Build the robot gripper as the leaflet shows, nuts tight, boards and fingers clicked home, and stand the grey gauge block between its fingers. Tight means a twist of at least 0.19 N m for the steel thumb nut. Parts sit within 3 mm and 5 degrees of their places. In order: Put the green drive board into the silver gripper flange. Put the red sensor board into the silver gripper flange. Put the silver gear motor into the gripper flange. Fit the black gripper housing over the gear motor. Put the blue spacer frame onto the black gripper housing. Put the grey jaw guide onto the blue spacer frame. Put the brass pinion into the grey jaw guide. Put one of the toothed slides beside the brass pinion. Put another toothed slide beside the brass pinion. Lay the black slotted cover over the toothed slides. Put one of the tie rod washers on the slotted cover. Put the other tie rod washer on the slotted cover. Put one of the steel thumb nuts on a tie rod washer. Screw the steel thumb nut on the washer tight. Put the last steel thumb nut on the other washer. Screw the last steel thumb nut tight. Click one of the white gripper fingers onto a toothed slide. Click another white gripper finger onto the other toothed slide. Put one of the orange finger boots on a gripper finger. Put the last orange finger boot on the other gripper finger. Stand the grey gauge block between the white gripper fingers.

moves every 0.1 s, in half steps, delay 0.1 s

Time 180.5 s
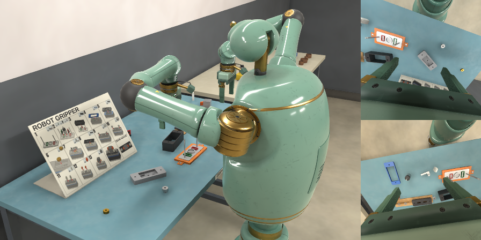C524 R547654655500600499455499411110e611565644 L485650581500600499455500411110e462595512

hold
R500492498e498490498 L502492498e506470499
R502480498e497472494 L502480498e519428496
R502470500e495460493 L502468498e527412497
R502472500e495464495 L502470498e524426499
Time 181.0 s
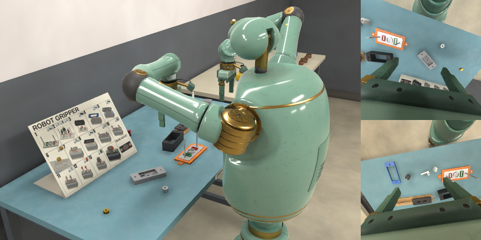C524 R547651654500600499455499411110e611562643 L485647581500600499455499411110e464587512

R500484500e494478497 L500484500e516452500
Le508480501
hold
hold
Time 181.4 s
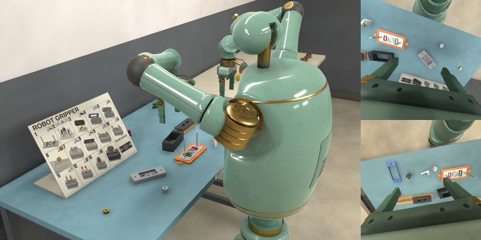C524 R547648655500600499455499411110e609557643 L485644581500600499455500411110e468576512

hold
hold
hold
L497492496
L493486489
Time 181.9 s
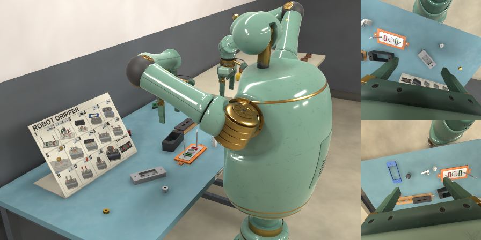C524 R547648655500600499455499411110e609557643 L485644581500600499455500411110e468576512

L483486472
L470490452
L458500434
L450508421
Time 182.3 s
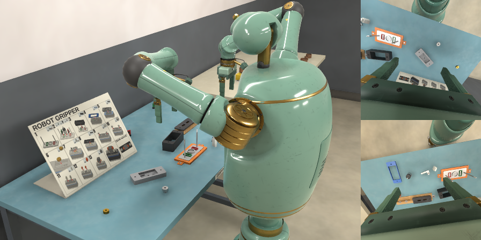C524 R547648655500600499455499411110e609557643 L481642576500600500455500411110e465575505

L446514417
L444518416
L444522416
L446526415
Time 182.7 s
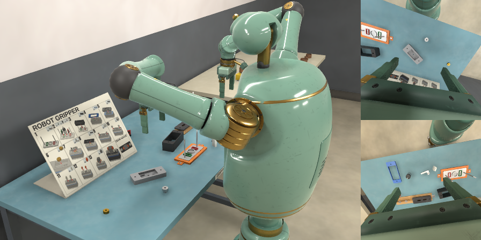C524 R547648655500600499455499411110e610557643 L469645558500600500455500411110e459577487

L444526414
L444526416
L446528419
L448530419
